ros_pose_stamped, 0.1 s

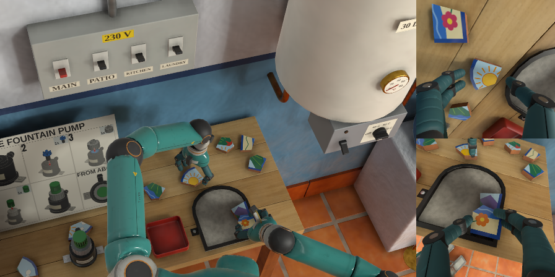R 415 -3 45, 52 40 -76, 73 -67 14, 43, tips 0 -31 145, 12 21 145, -12 36 147. L 542 193 41, -2 1 -100, -44 -90 0, 72, tips 0 45 146, 12 -44 147, -12 -44 146. Base. Camera -474 58 1811, 55 6 -84, 21 -97 7
right_pose: {position: {x: 0.4148, y: -0.0027, z: 0.0448}, orientation: {x: -0.848, y: -0.400, z: -0.340, w: 0.075}}
right_gripper: {position: 0.0427}
right_thumb: {thumb_x: 0.0000, thumb_y: -0.0312, thumb_z: 0.1448}
right_index: {index_x: 0.0115, index_y: 0.0213, index_z: 0.1446}
right_middle: {middle_x: -0.0115, middle_y: 0.0359, middle_z: 0.1469}
left_pose: {position: {x: 0.5422, y: 0.1931, z: 0.0409}, orientation: {x: -0.974, y: 0.226, z: 0.009, w: 0.001}}
left_gripper: {position: 0.0720}
left_thumb: {thumb_x: 0.0000, thumb_y: 0.0450, thumb_z: 0.1456}
left_index: {index_x: 0.0115, index_y: -0.0437, index_z: 0.1466}
left_middle: {middle_x: -0.0115, middle_y: -0.0445, middle_z: 0.1465}
base: {forward: 0.0000, left: 0.0000, turn_left: 0.000}

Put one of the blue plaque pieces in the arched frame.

right_pose: {position: {x: 0.4108, y: -0.0022, z: 0.0448}, orientation: {x: -0.848, y: -0.400, z: -0.340, w: 0.075}}
right_gripper: {position: 0.0281}
right_thumb: {thumb_x: 0.0000, thumb_y: -0.0199, thumb_z: 0.1423}
right_index: {index_x: 0.0115, index_y: 0.0218, index_z: 0.1446}
right_middle: {middle_x: -0.0115, middle_y: 0.0192, middle_z: 0.1440}
left_pose: {position: {x: 0.5421, y: 0.1932, z: 0.0407}, orientation: {x: -0.974, y: 0.226, z: 0.009, w: 0.001}}
left_gripper: {position: 0.0726}
left_index: {index_x: 0.0115, index_y: -0.0441, index_z: 0.1466}
left_middle: {middle_x: -0.0115, middle_y: -0.0446, middle_z: 0.1464}
base: {forward: 0.0001, left: 0.0002, turn_left: 0.000}
